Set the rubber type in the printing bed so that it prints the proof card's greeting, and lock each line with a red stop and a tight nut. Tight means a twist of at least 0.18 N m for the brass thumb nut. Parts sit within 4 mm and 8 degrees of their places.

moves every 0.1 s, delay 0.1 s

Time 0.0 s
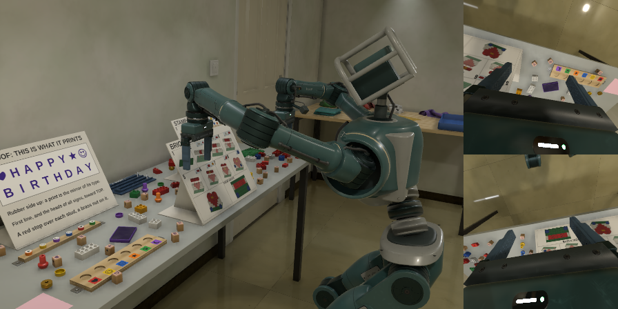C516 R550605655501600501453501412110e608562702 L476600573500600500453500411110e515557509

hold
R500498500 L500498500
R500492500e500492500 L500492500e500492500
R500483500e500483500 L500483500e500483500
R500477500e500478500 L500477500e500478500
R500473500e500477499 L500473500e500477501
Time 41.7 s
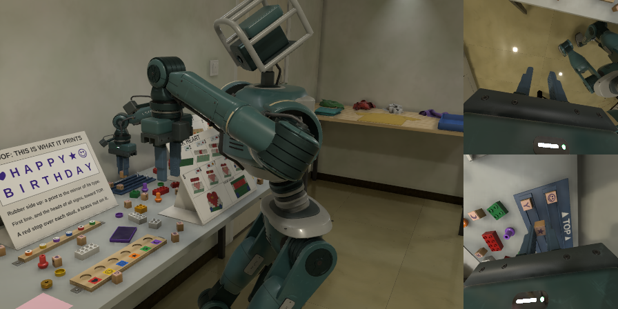C516 R389646681500600499412501548019e458565679 L466577473500600500554500584031e522550431

R484503496500499500500
hold
hold
hold
hold
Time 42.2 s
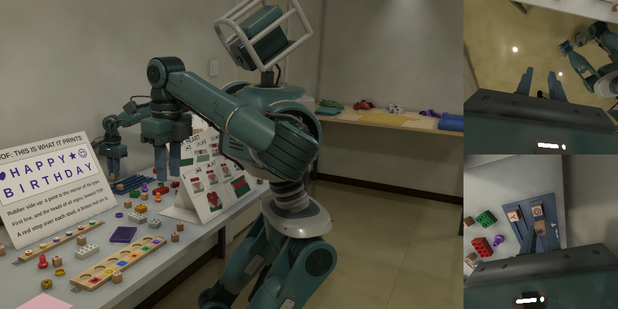C516 R384648680501600499412501547019e454567675 L466577473500600500554500584031e522550431

R500509498500501500500e496500497
R500518496
R499518497
R499514498
R499509498
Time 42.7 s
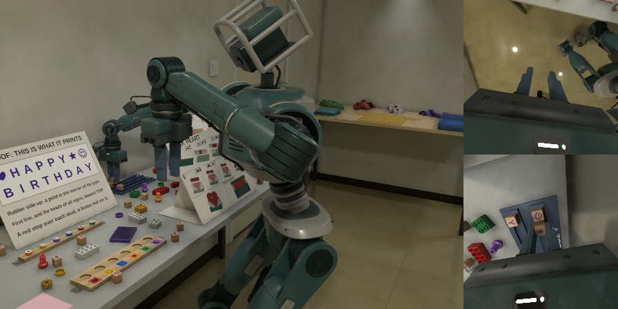C516 R384655679501600499412501548019e452569673 L466577473500600500554500584031e522551431

R498504496
hold
hold
R499500498500500500512
hold
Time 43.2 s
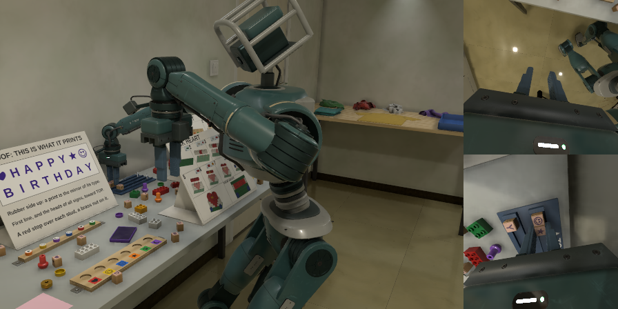C516 R383656678501600500412501548020e451569672 L466577473500600500554500584031e522551431

R500500500
hold
hold
hold
R501485501500500501500
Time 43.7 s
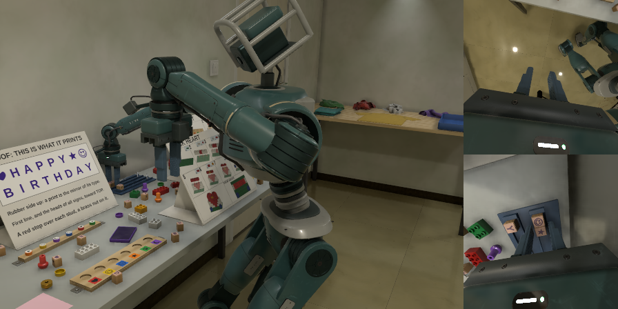C516 R383656678501600500412501548031e451569672 L466577473500600500554500584031e522551431

R504471504500500501503
R517470513
R530478518500499500500
R533489497500495500500
R530496468500490500500
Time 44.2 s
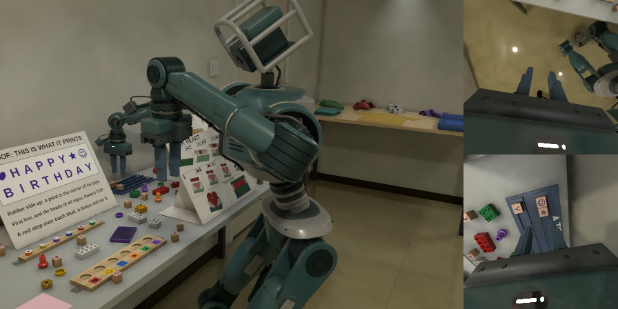C516 R392644683499600500412499547034e465563684 L466577473500600500554500584031e522551431

R528499452500488500500
R528500451500489499500
R528501451500489499500
R527501451500488499500
R527500451500488500500e498497498
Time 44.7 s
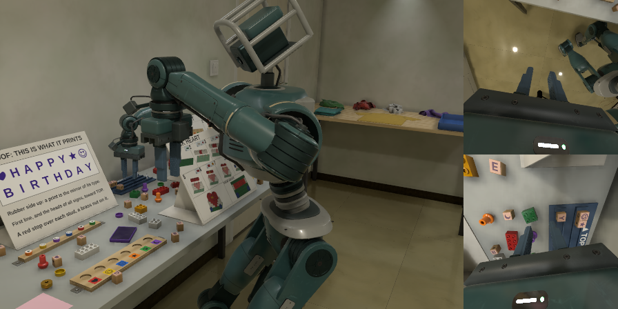C516 R408643654499600500403499525034e471564687 L466577473500600500554500584031e522551431

R526500450499489500500e494495495
R524500450499489499500
R523500450500488499500
R522500449500488500500
R521500448500489500500e474495481
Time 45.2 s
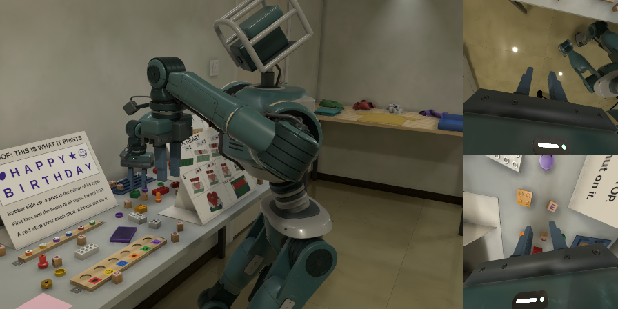C516 R420643626499600500400499503034e464562683 L466577473500600500554500584031e522551431

R518500447500489499500e468493474
R516500447500489499500e467495470
R515500447499488500500e467497464
R514500446499488500500e468497461
R512500446500489500500e469499456
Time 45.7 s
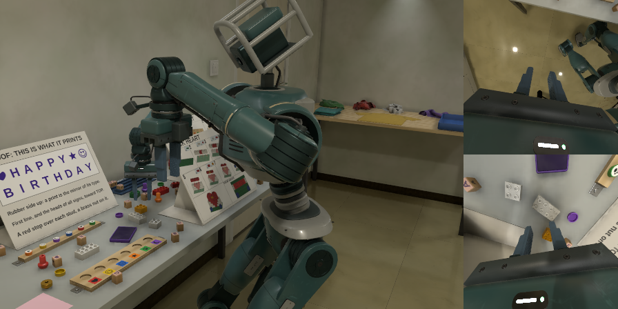C516 R428643597499600500402499481034e445559665 L466577473500600500554500584031e522551431

R510500446500489500500e472501453
R507499445500489500500e475499449
R507500445500488500500
R505500445499488500500
R503500445499489500500
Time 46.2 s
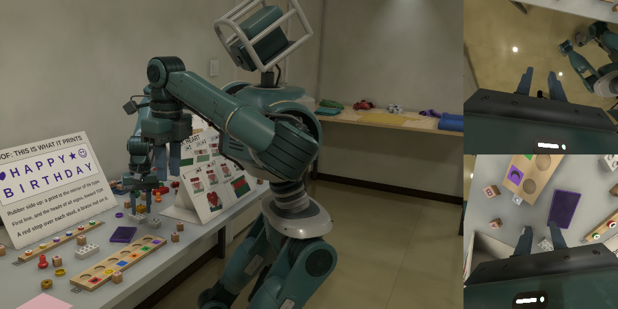C516 R431643567500600500408500461034e431560637 L466577473500600500554500584031e522551431

R501499445499489500500
R500499445500488500500
R498500445500488500500
R497500445499489500500
R496500445499489500500
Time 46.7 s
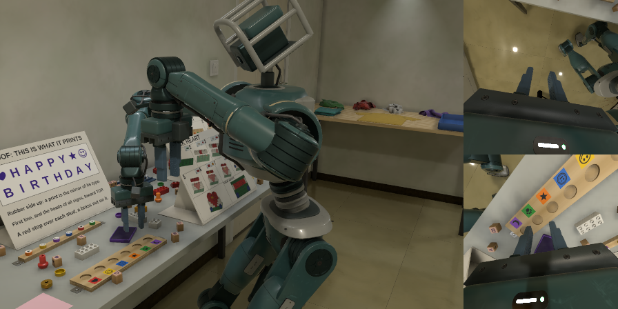C516 R430643537500600500419500442034e430564609 L466577473500600500554500584031e522551431

R496500445500489501500
R496500445499488501500
R496501447499488500500
R496507459499491500500
R497511473500493501500
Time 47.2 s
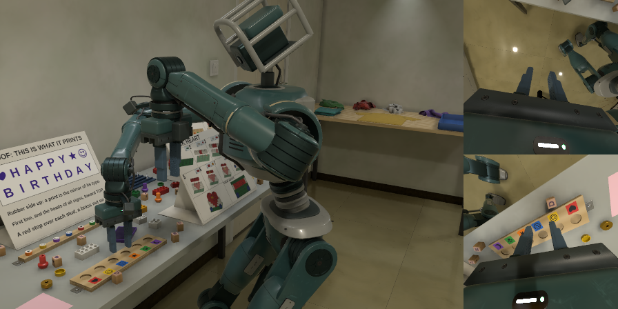C516 R428644509501600500432500427034e438571581 L466577473500600500554500584031e522551431

R497509488
R498504497499499501500
hold
hold
hold
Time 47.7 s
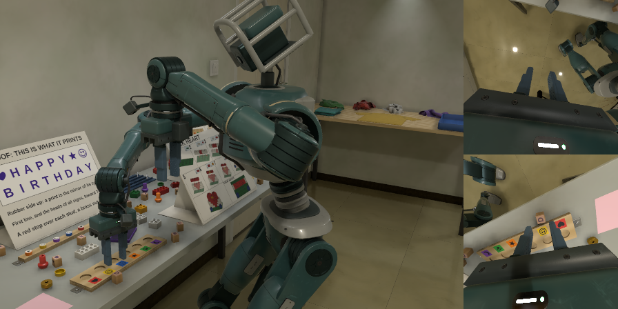C516 R427647506500600500435499424034e441572578 L466577473500600500554500584031e522551431

hold
R500513498500499500500
R500526497
R501528498500499500500
R500520500
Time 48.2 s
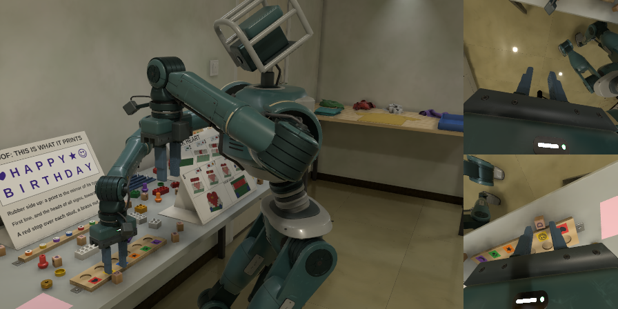C516 R427656505500600500436500423034e443578576 L466577473500600500554500584031e522551431

R500511500
hold
hold
R500500500500500500476
hold
hold
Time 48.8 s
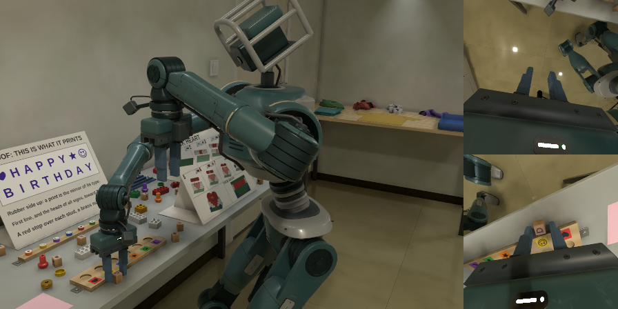C516 R427658505500600500436499423028e444579575 L466577473500600500554500584031e522551431

hold
hold
hold
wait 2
R500485500
R500470503501500500500
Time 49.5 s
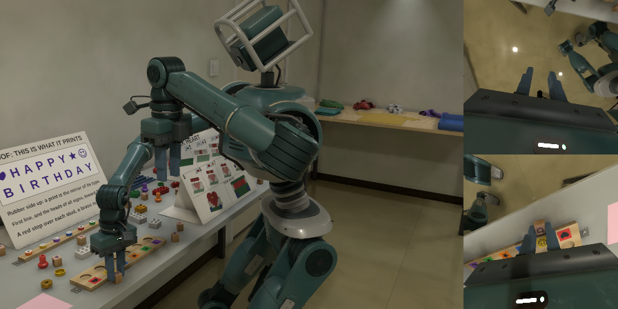C516 R427656505500600500436499423019e443578576 L466577473500600500554500584031e522551431

R500462515
R501462528 L500501502500502500503
R500464538500500499500e476469542 L499507513500512500500
R501467543 L498513524500523500500
R501469546 L497518532500531500500
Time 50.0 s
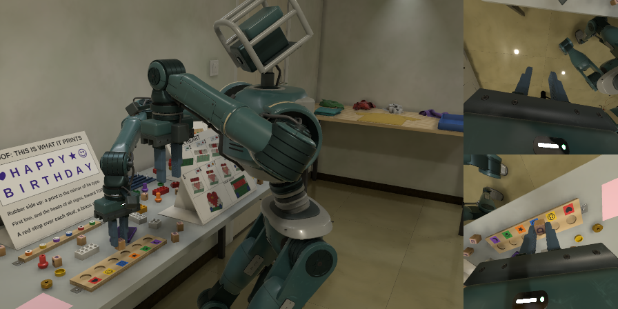C516 R428634523500600500436499423019e433563594 L466581480500600500572500569034e520551431

R501470546 L496520537500535500500
R501471546 L496522539500537500500e473497506
R501471547 L496522539500538500500
R501471547 L496522539501538500500
R501472547 L496522539501538500500
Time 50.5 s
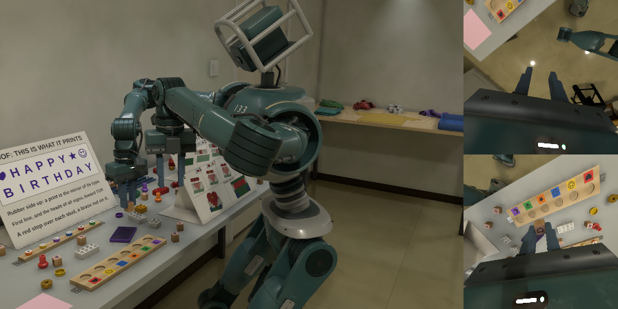C516 R429618548500600500436500423019e430551620 L464593501500600500600500505034e504551436

R500472546 L496522539501537500500
R500472547 L497523539500537500500e464504517
R501472547 L497523538500538500500
R501472547 L497523538500538500500
R501473547 L496523538501537500500
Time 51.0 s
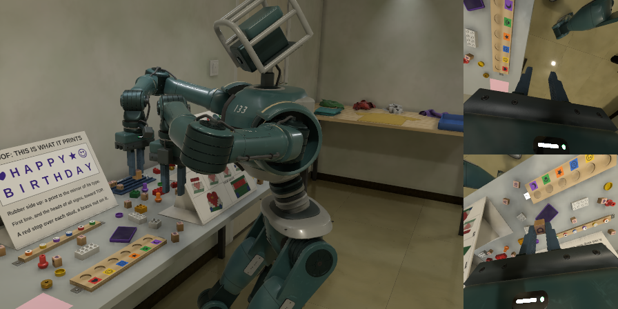C516 R430604570500600500436500424019e437545646 L464605520500600499583500444034e484554447

R500473548e523492545 L496523538501537500500
R500473548 L497524538500538500500
R501473547500500500500 L497524538500538500500
R501474548 L496524538500538500500e473511535
R500474548 L496524537501537500500
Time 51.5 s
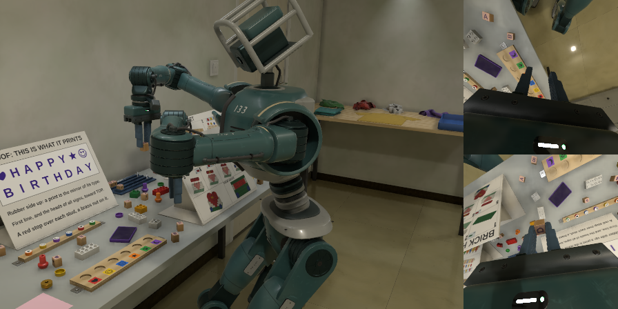C516 R431588599500600499436499424019e451544669 L462619543500600499519499402034e467562466

R501474548 L497524537501537500500
R501475546 L497524537500538500500
R500480538 L496524537500538500500
R500487527501500500500 L496525537501538500500
R499493514 L497525537501538500500
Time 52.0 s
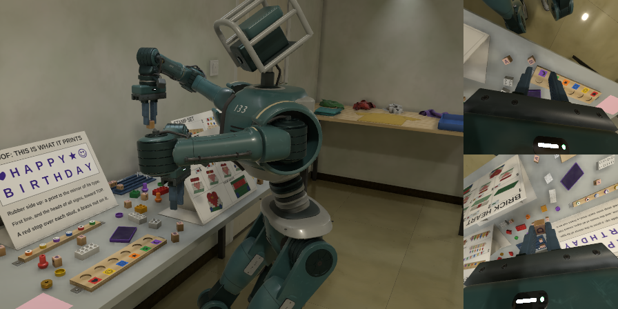C516 R432578617500600500436500424019e464548681 L461631561500600500456500410034e458569486

L497525537500538500500
L496525536500538500500
L497524535501537500500
L497520530501531501500
L498515522500523501500
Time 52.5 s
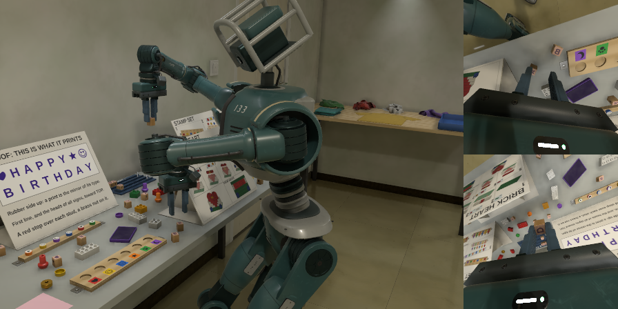C516 R432577618500600500435500424019e465548681 L460644580500600500410500457034e456575506

L499508511500512500500
L500502504501504500500
L500500500
hold
hold
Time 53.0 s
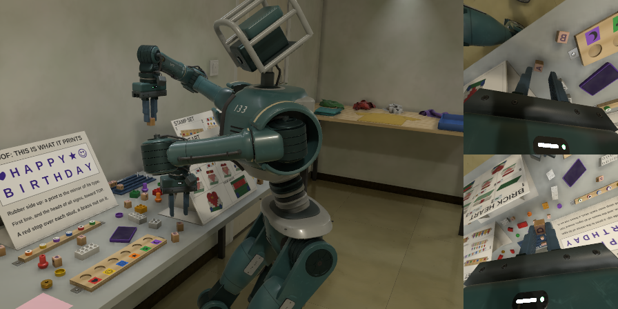C516 R432577618500600500435500424019e465548681 L460646583500600500405500468034e456576509

hold
L499500500
hold
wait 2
L503513501500498500500
L505526502500497500500
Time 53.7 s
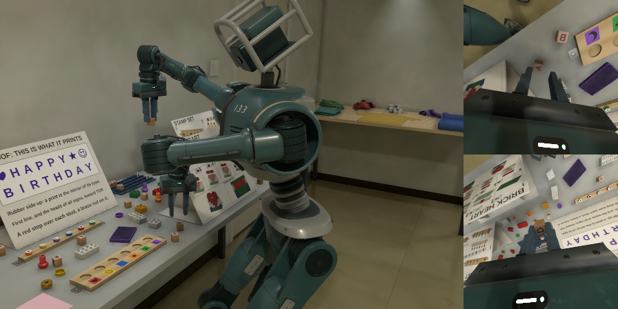C516 R432577618500600500435500424019e465548681 L460648583500600500406500466034e456577509

L504527501
L501520500
L500510500500500500500
hold
L500500500
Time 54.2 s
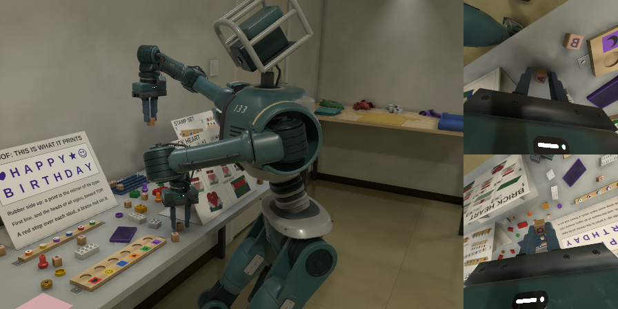C516 R432577618500600500435500424019e465548681 L461657584500600500406500465034e457582511

L500500500500500500476
hold
hold
hold
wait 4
Le498493502
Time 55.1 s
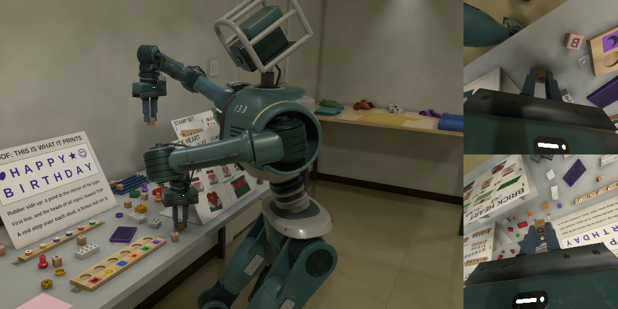C516 R432577618500600500435500424019e465548681 L461657584500600500406500465019e457582511

Re502498500 Le497482506
Le496475509
L500499501e497473511
Le498476511
hold
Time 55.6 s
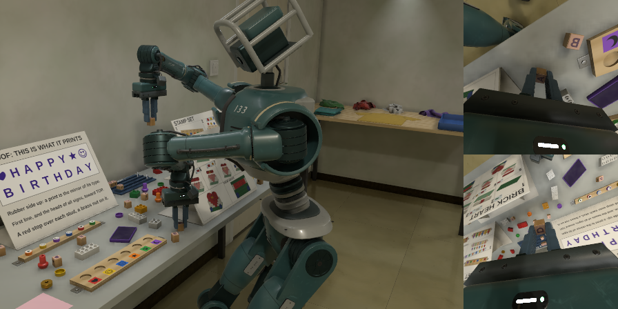C516 R432577618500600500435500424019e465548681 L461657584500600500406500465019e456570516

hold
hold
hold
L500498499
L499484499500499500500
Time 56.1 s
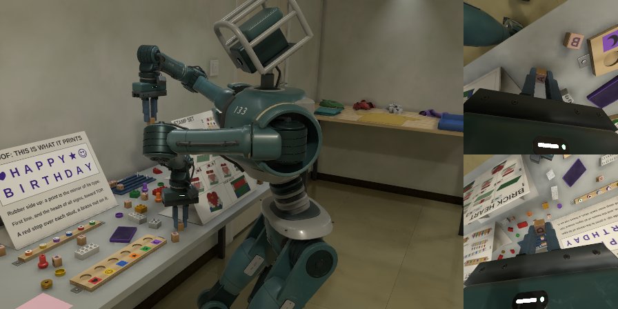C516 R432577618500600500435500424019e465548681 L461657584500600500406500465019e456569516

L499470498500496500500
L499464486500484500500
L499465470500472500500
L497478456500466500500
L496493447500465500500
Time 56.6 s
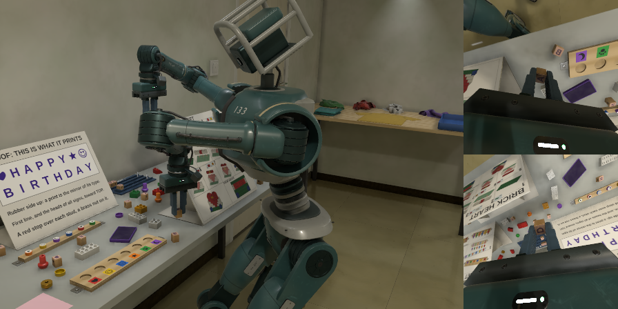C516 R432577618500600500435500424019e465548681 L460641572500600500425500434019e456558502

L496500443500465500500e510490449
L496500443500465500500e514489449
L497501443500465499500
L497501443500465499500
L496500443499465500500
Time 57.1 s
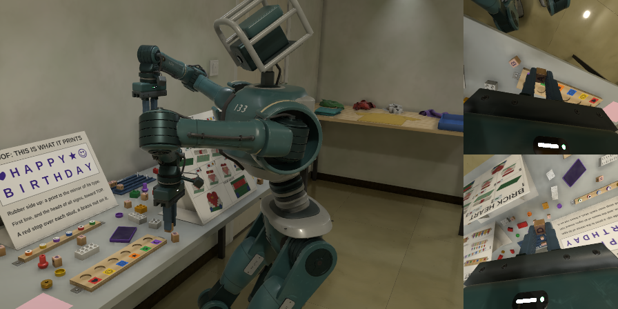C516 R432578618500600500436500424019e465547682 L457641541500600501482501402019e464554473

L496500443499465500500
L497500443499465500500
L497500443500466500500e538496460
L496500443500466500500
L496500444500465500500
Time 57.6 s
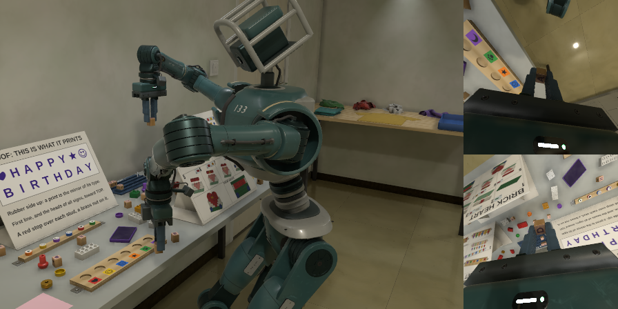C516 R432578618500600500435500424019e465548681 L453641510500600501546501411019e483553448

L496500443499465500500
L496501443499465500500
L497501444499465500500e539510479
L497500443500465500500e537511483
L496500443500466500500
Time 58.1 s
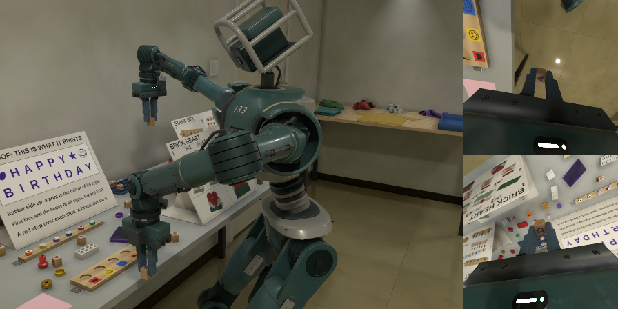C516 R432577618500600500435500424019e465548681 L450640476500600501594501465019e504557435

L496500445500467500500
L497501452499470500500
L498500462499476500500
L499500478499487500500
hold
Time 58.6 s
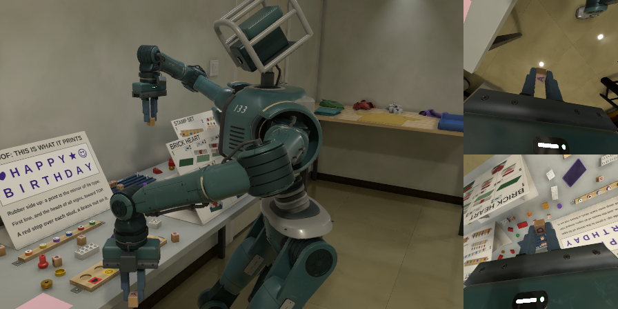C516 R432577618500600500435500424019e465547682 L448641457500600500600500505019e514559431

L500500500500500500500
hold
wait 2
B500500496
B500500490
B500500483
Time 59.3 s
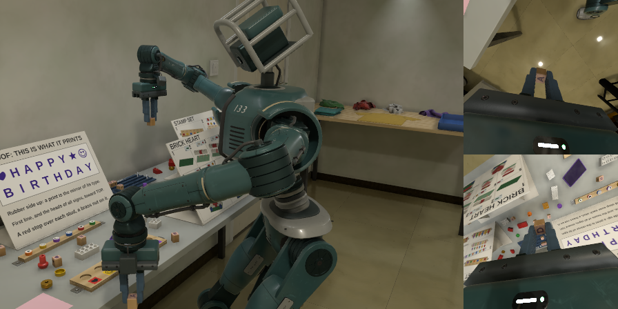C516 R433577620500600500434500424019e467547682 L447641458500600500600500504019e512559432

B500500476
B500500469
B500500462
B500500456
B500499450
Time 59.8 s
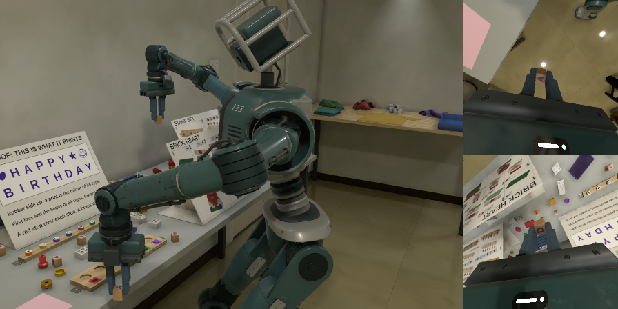C516 R440577632500600500426500433019e482547690 L434641470500600500600500492019e496559435

B500499444
B500500439
B500500434
B500500430
B500500426
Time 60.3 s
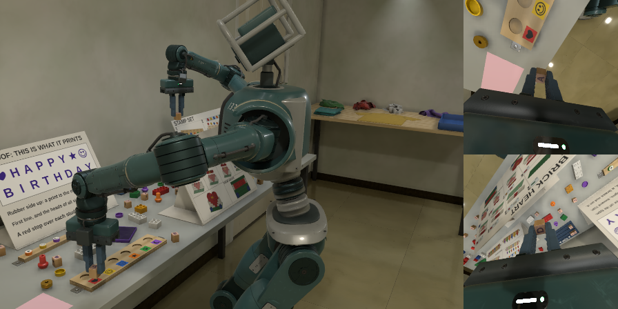C516 R456577649500600500413500450019e512547698 L416641492500600500596500471019e466559448

B500500423
B500500421
B500500419
B500500417
B500499416
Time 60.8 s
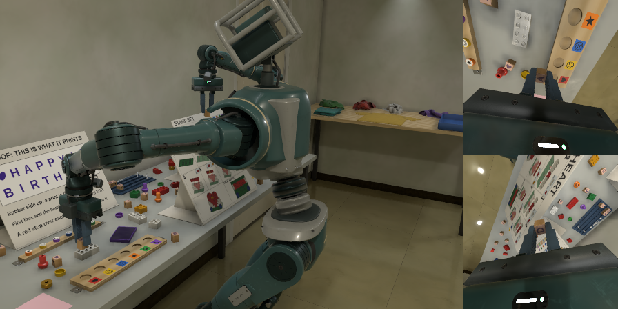C516 R484577668500600500402500478019e553547698 L400641530500600500583500444019e434559473

B500499416
B500500416
B500500417
B500500419
B500500421
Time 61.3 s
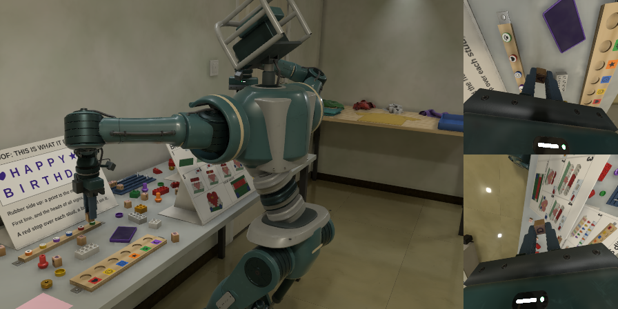C516 R519577678500600500400500510019e593547685 L395641573500600500561500421019e410559508

B500500425
B500500428
B500499431
B500499435
B500500441
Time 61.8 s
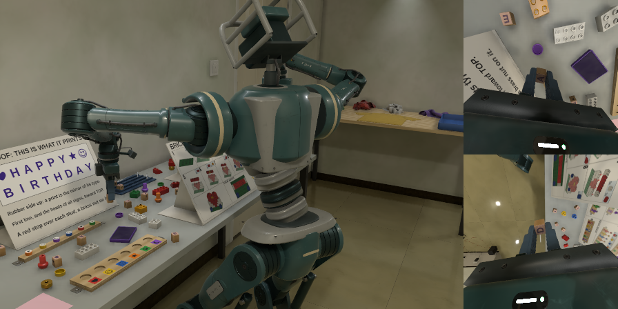C516 R553577677500600500408500539019e623547664 L404641614500600500535500406019e399559543

B500500446
L499500500 B500500452
B500500458
B500500464
B500500471
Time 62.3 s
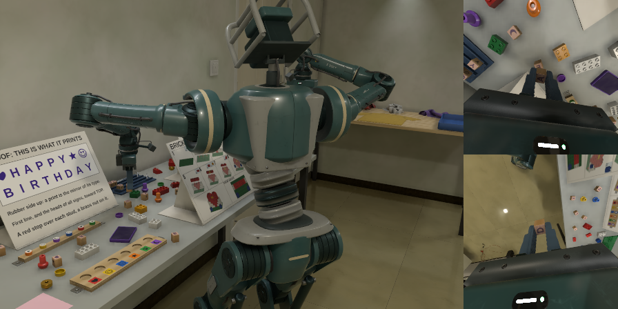C516 R571577672500600500415500553019e639547647 L413641634500600500519500402019e397559567

B500500478
B500500485
B500500492
hold
hold
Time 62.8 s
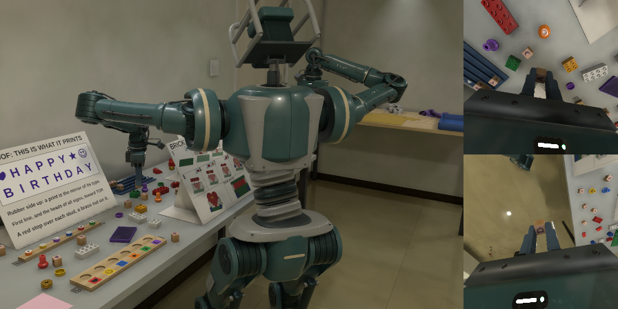C516 R578577670500600500419500558019e643547641 L418641641500600500513500401019e397559573

hold
hold
L490500514500490500500
L479500529500478500500
L472500540499470500500
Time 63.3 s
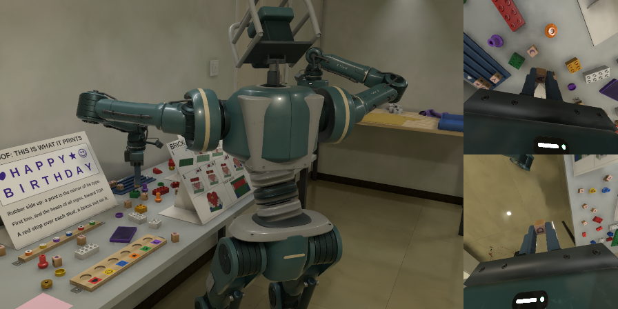C516 R577577669500600500419500558019e643547642 L413641647500600500529500404019e398559578

L468500545500465501500
L465500549501463501500
L466502547501464501500
L474510537501468501500
L482517525501474501500
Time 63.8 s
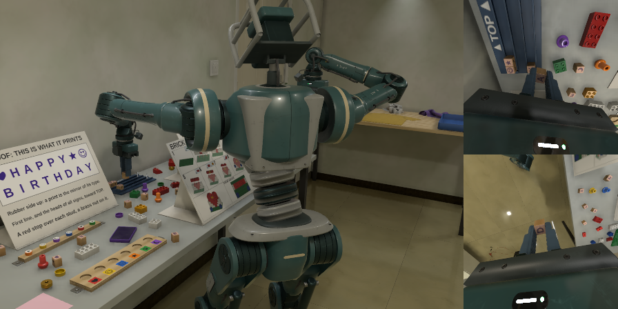C516 R577577670500600500419500558019e643547642 L398642672501600500581499441019e408564601

L490513513500485501500
hold
hold
hold
hold
